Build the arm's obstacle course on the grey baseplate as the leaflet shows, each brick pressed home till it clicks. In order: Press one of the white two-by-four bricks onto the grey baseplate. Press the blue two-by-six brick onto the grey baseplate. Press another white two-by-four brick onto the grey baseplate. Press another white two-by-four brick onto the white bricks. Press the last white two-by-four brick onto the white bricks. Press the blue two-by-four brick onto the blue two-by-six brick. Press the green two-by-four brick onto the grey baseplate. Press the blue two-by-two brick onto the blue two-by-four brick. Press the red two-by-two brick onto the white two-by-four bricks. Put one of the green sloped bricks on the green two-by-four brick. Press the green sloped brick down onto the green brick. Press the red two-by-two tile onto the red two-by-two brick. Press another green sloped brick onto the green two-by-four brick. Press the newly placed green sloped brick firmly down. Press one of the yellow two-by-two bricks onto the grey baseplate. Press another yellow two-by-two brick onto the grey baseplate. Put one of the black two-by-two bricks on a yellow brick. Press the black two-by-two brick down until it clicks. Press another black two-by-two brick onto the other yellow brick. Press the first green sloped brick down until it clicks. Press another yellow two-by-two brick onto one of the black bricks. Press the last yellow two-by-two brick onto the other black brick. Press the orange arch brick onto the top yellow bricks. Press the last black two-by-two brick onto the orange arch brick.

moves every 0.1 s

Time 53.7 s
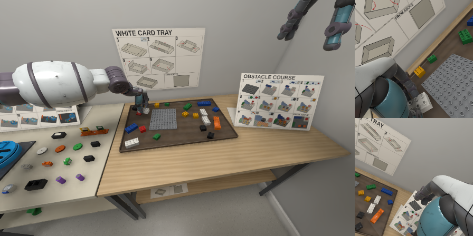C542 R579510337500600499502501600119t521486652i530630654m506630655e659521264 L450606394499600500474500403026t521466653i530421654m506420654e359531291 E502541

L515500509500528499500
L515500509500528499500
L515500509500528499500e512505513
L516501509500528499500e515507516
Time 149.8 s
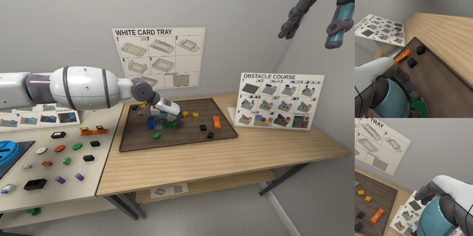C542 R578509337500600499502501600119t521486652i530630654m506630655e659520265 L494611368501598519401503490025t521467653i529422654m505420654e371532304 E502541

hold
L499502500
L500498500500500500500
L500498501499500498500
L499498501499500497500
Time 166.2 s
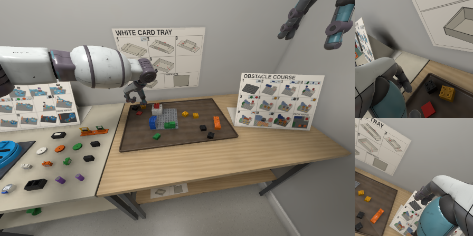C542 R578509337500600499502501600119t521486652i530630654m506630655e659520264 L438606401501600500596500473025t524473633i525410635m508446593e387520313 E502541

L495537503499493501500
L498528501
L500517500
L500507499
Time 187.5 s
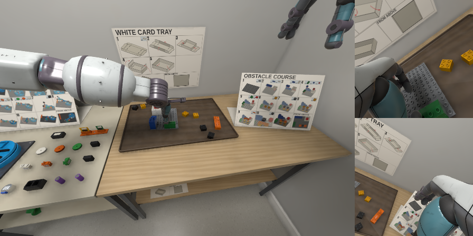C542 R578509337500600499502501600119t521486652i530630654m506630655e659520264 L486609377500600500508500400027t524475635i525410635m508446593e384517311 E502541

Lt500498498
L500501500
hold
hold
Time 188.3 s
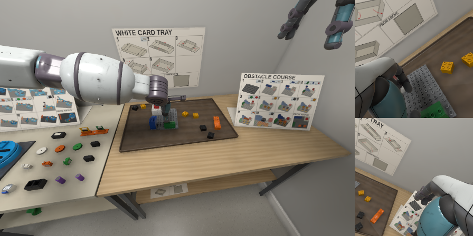C542 R578509337500600499502501600119t521486652i530630654m506630655e659521264 L486606376500600500508500400025t524473633i525410635m508446593e384516310 E502541

L500493500
L500497500
hold
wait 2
Lt500502504i499496506m500500505
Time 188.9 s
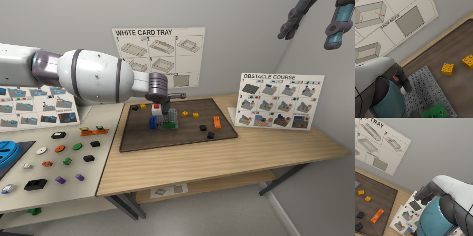C542 R578509337500600499502501600119t521486652i530630654m506630655e659521264 L486604376500600500508500400025t524473633i525410636m508446593e384515310 E502541

Lt500513515i500483516m499496524
Lt500525520i502470518m498471550
Lt500532513i504471510m497434552
Lt499526504i505480501m499438533
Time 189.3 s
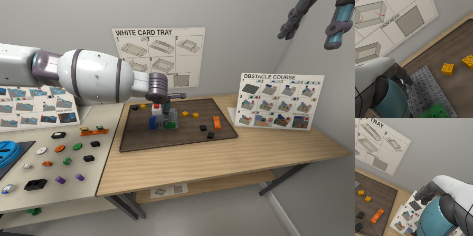C542 R578509337500600499502501600119t521486652i530630654m506630655e659521264 L486604376500600500508500400095t524503654i527376655m506400652e384515310 E502541

Lt497514499m500460509
Lt497506498m500481500
Lt498502499
hold
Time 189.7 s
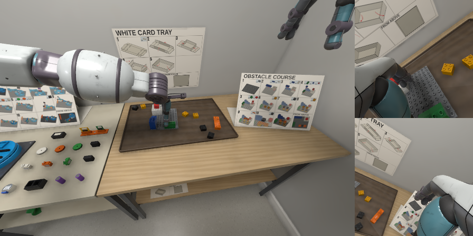C542 R578509337500600499502501600119t521486652i530630654m506630655e659521264 L486604376500600500508500400119t521513652i529370653m506371654e384515310 E502541

hold
Lt500501500
hold
Lt500495501i500501500m500501500
L499496501500501500500t500490501i500504501m500505500
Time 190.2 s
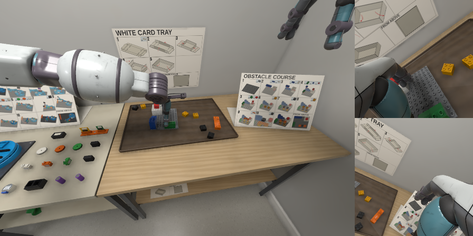C542 R578509337500600499502501600119t521486652i530630654m506630655e659521264 L486604376500600500508500400119t521511653i529372654m506371654e384515310 E502541

L498490502500502500500t500488501i500507501m500508500
L495486505500505500500t500489500i500509500m500510500e492493493
L490487509500508500500t500490500i500510500m500510500e488493490
L485490514500511500500t500490500i500509500m500510500e485495488
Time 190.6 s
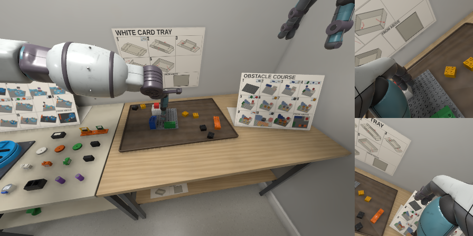C542 R578509337500600499502501600119t521486652i530630654m506630655e659520264 L483599379500600500499500400092t521496653i529383654m506383654e381512307 E502541

L483492517500513499500t500489500i500509500m500511500
L480496519500515499500t500489500i500510500m500511500
L479498519500517499500t500489500i500511500m500511500
L478499520500517500500t500489500i501511500m500511500
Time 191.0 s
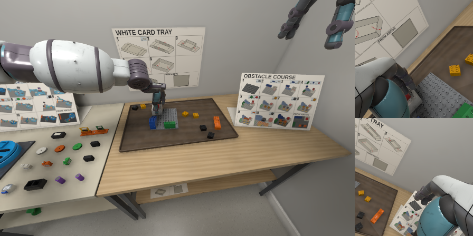C542 R578509337500600499502501600119t521486652i530630654m506630655e660520264 L475597387500600500476500403065t521483653i529397655m506397654e373513302 E502541

L478500521500517500500t500491500i501511500m500511500e487503490
L478501521500517499500t500493500i500511500m500511500e490503492
L478500521500517499500t500499500i500505500m500505500
L478500521500517499500t500499500i500505500m500504500
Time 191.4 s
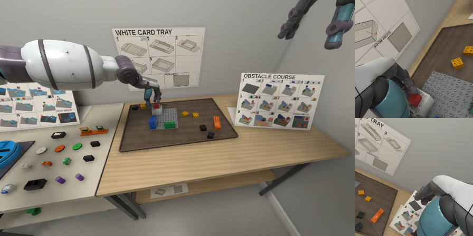C542 R578509337500600499502501600119t521486652i530630654m506630655e659520264 L465597396500600500452500412047t521476653i530408655m506408654e369515299 E502541

L478499521500517499500t500501500i500501500m500501500
L478501520500517500500t500495499i500504499m500502499
L479501520501517500500t500499500i500501500m500501500
L479500521501517500500t500498500i500501500
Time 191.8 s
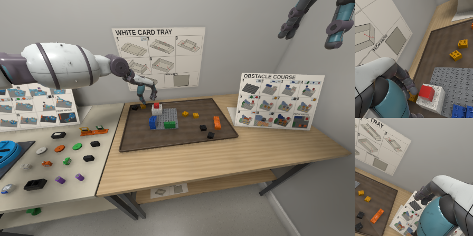C542 R578509337500600499502501600119t521486652i530630654m506630655e659520264 L456597405500600500432500427043t521474653i530411654m506410654e367521299 E502541

L478500521500517500500t500502501i500499501m500499501
L478504520500518500500t500500501m500500501e508520510
L479508520500517500500e512519513
L482513518500515500500t500499500e512519511
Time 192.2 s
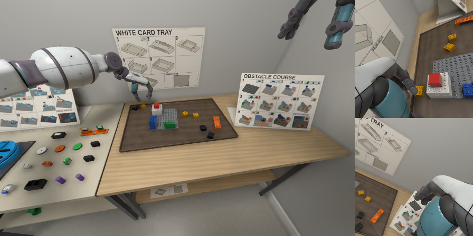C542 R578509337500600499502501600119t521486652i530630654m506630655e660520264 L447599413501600500415500447044t521474654i530410655m506410655e370530302 E502541

L485518515500513500500m500500499e514519513
L488522512500509501500
L492522509500506501500
L495521504500504501500
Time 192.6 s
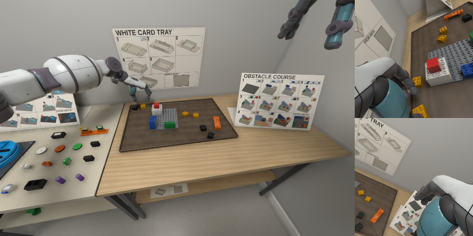C542 R578509337500600499502501600119t521486652i530630654m506630655e659520264 L442608418500600499409500458043t521473654i530410655m506410654e375538307 E502541

L498517502
L499510501
L500504500
L500500500
hold
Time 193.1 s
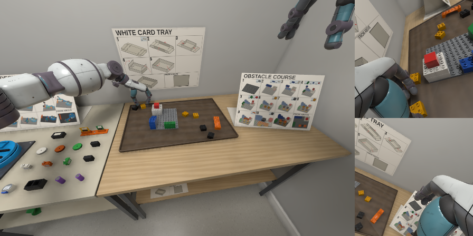C542 R578509337500600499502501600119t521486652i530630654m506630655e659520264 L442612418500600500409500459043t521473654i530410655m506410654e376541307 E502541

Lt500499500i500502500
L500506500m500501501
L500513500e502504502
L500516500m500501500e502505501
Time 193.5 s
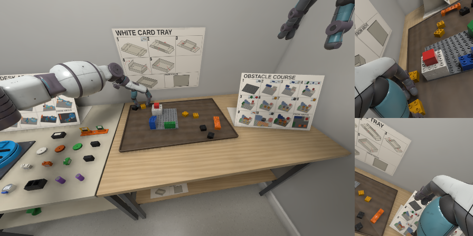C542 R578509337500600499502501600119t521486652i530630654m506630655e659521264 L442615418500600500409500459041t521473654i530412655m506411655e377542308 E502541

L500512501e501505500
L500507500e500504500
Le500501500
hold
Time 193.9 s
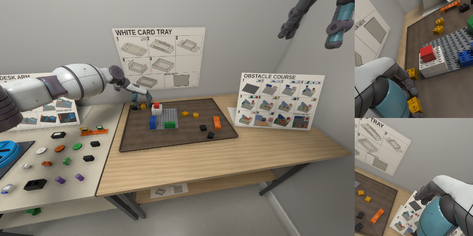C542 R578509337500600499502501600119t521486652i530630654m506630655e659521264 L442618418500600500409500459041t521473654i530412655m506411654e377543308 E502541

hold
Lt500498500i500502500m500501500
Lt500495500i500506500m500504500
Lt500494500i500506500m500505500
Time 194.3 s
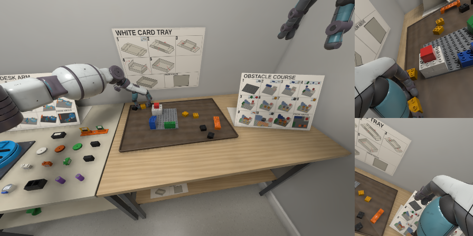C542 R578509337500600499502501600119t521486652i530630654m506630655e659520264 L442618418500600500409500459034t522470654i530416655m506414654e377543308 E502541

Lt500494500i500507500m500505500
Lt500495500i500507500m500505500
Lt500500499i500502499m500505500
Lt500497499i500504499m500501500
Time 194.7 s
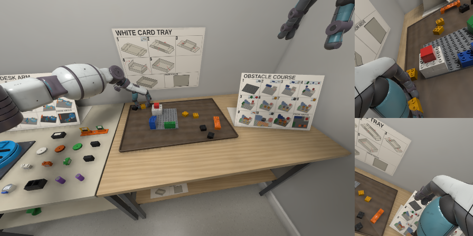C542 R578509337500600499502501600119t521486652i530630654m506630655e659521264 L442618418500600500409500459029t521469654i530419655m506419655e377543308 E502541

Lt501485496i500510497m500502498
Lt502475493i499516495m500505497
Lt503470491i499519494m500508497
hold
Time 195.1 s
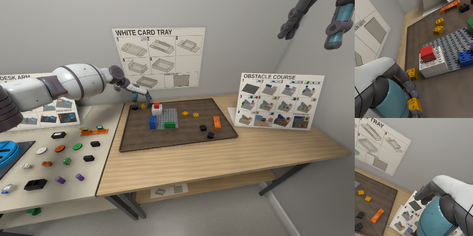C542 R578509337500600499502501600119t521486652i530630654m506630655e659521264 L442618418500600500409500459026t521466653i530420655m506418654e377543308 E502541

L500494500
L501485500i500520493
L505471499500501500500
L512461496500502500500e500481501
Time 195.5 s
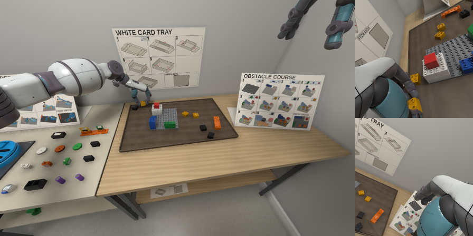C542 R578509337500600499502501600119t521486652i530630654m506630655e660520264 L443609418500600500409500459026t521465653i530420655m506418654e377541307 E502541

L524460493500505500500e504479503
L537467490500508500500e510483507
L548479488500510500500e515490510
L552489487499510500500e518495511
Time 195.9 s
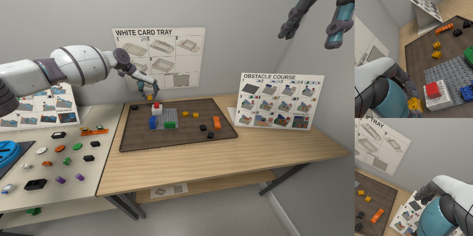C542 R578509337500600499502501600119t521486652i530630654m506630655e659520265 L460597413500600501404500471026t521465653i530420655m506418654e380533310 E502541

L554498486499510500500e521499513
L554501486500511499500e522500513
L552507486500511499500e524503514
L549514487500510500500e525508514
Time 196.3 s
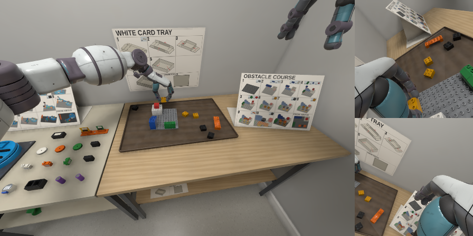C542 R578509337500600499502501600119t521486652i530630654m506630655e659521265 L482599408500600500401500486026t521465653i530420655m506418654e390534316 E502541

L540524490500508500500e522513512
L526531493500505500500e516518509
L512531497e509516505
L503524499500501499500e504512502
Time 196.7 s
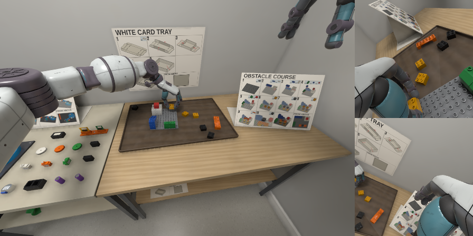C542 R578509337500600499502501600119t521486652i530630654m506630655e659520264 L492610405500600500400500492026t521465653i530420655m506418654e397539320 E502541

L499514500
hold
hold
hold
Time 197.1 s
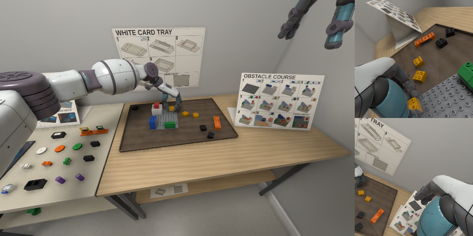C542 R578509337500600499502501600119t521486652i530630654m506630655e659520264 L492613405500600500400500493026t521465653i530420655m506418654e397541320 E502541

hold
L501503500500498500500t505472491
L501506500500496499500
L500507500500497499500
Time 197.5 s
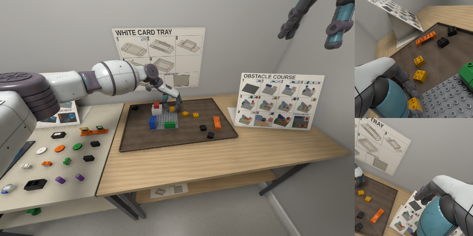C542 R578509337500600499502501600119t521486652i530630654m506630655e659520264 L493614405501600500401501490026t521466653i530420655m506419654e397542320 E502541

L499506501
L500504501
L501502501
L500501501
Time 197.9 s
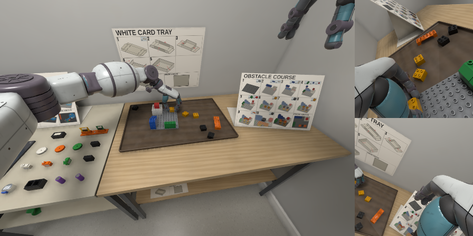C542 R578509337500600499502501600119t521486652i530630654m506630655e659520264 L493616405501600500401501489026t522466653i530420655m506419654e397543320 E502541

L499502500
L498502499
L499502498
L500501498
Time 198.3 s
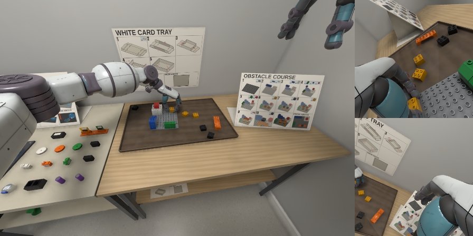C542 R578509337500600499502501600119t521486652i530630654m506630655e659520264 L492616405501600500401501489026t521466653i530420655m506419654e396543319 E502541

L501501498
L502502500
L502502501
L501506501
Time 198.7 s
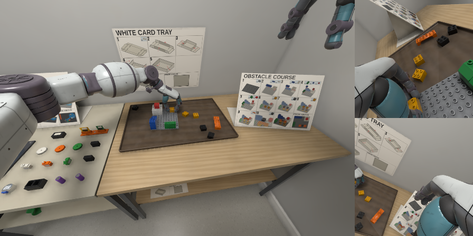C542 R578509337500600499502501600119t521486652i530630654m506630655e659520265 L493616405501600500401501489026t522466653i530420655m506419654e396543320 E502541

L499510501
L499512501
L499512501
L500513500
